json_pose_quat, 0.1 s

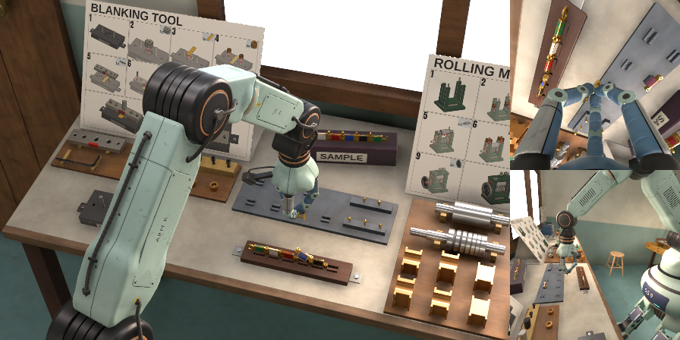R 461 -212 865, -2 1 -100, 99 -13 -2, 0, tips 0 -11 146, 5 4 146, -5 4 146. Camera -641 -396 2171, 67 16 -73, 18 -98 -5
{"arm": {"position": [0.461, -0.212, 0.865], "rotation": [0.008, -0.752, -0.659, 0.003], "gripper": 0.000, "thumb": [0.000, -0.011, 0.146], "index": [0.005, 0.004, 0.146], "middle": [-0.005, 0.004, 0.146]}}

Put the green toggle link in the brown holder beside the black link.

{"arm": {"position": [0.424, -0.251, 0.865], "rotation": [0.016, -0.753, -0.658, 0.009], "gripper": 0.008, "thumb": [0.000, 0.005, 0.137], "index": [-0.015, -0.009, 0.131], "middle": [0.012, -0.007, 0.132]}}
